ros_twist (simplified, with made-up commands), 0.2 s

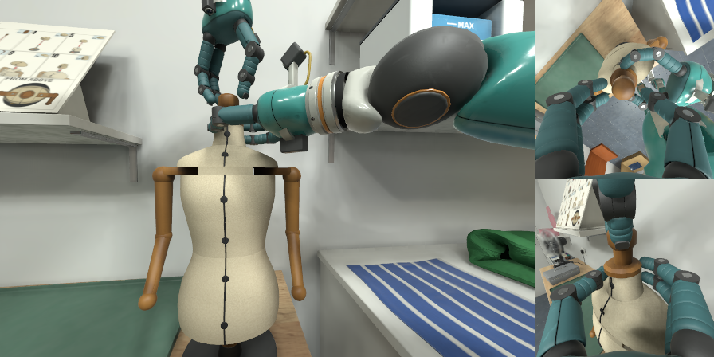R 477 127 1187, 47 88 -2, 88 -47 1, 40, tips 0 -29 145, 12 27 146, -12 29 146. L 475 130 1246, 4 0 -100, -41 -91 -2, 44, tips 0 31 145, 12 -31 146, -12 -30 146. Base. Head 10 2. Camera 197 16 1118, 98 18 -3, 18 -98 0

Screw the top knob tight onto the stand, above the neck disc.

right_twist: {linear: {x: 0.000, y: 0.000, z: 0.000}, angular: {x: 0.00, y: 0.00, z: 0.00}}
right_gripper: {position: 0.047}
right_thumb: {thumb_x: 0.000, thumb_y: -0.177, thumb_z: 0.066}
right_index: {index_x: 0.000, index_y: 0.145, index_z: 0.044}
right_middle: {middle_x: 0.000, middle_y: 0.161, middle_z: 0.048}
left_twist: {linear: {x: 0.000, y: 0.000, z: 0.000}, angular: {x: 0.00, y: 0.00, z: 0.00}}
left_gripper: {position: 0.046}
left_thumb: {thumb_x: 0.000, thumb_y: 0.000, thumb_z: 0.000}
left_index: {index_x: 0.000, index_y: 0.010, index_z: 0.000}
left_middle: {middle_x: 0.000, middle_y: 0.000, middle_z: 0.000}
cmd_vel: {linear: {x: 0.000, y: 0.000}, angular: {z: 0.00}}
head: {pan: 0.00, tilt: 0.00}
